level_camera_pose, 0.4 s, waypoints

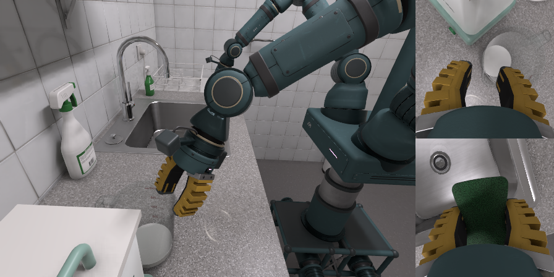R 54 339 1056, -33 94 8, 23 0 97, 48. L -44 283 272, -43 86 -27, -63 -7 77, 36. Camera 1376, 2 52 86, 100 -4 0
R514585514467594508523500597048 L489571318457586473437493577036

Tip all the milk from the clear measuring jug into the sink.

R514585514467594508523500597045 L488572317457586473437493577035
